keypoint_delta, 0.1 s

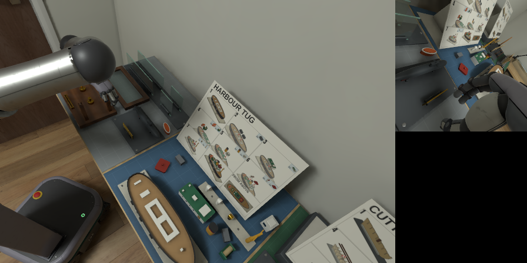R -242 611 566, 2 100 1, 81 -1 -58, 34, tips 13 16 104, 20 62 105, 5 62 105, -8 34 55. Base. Camera 1565, 12 80 59, 99 -15 0

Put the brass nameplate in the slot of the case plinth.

R519500486486500482513499521t500500500i500501500r500500499 B500500500
